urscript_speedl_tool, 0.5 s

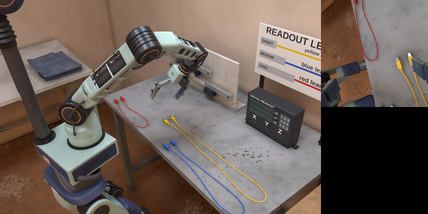R -47 753 1175, -55 82 15, 76 41 50, 138. Base. Camera 919, -5 56 82, 100 8 0

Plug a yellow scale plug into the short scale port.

speedl(in_tool([-0.015, 0.061, 0.027, -0.01, -0.01, -0.02]), a=5)
rq_move(74)
set_base([0.000, 0.000, 0.000])
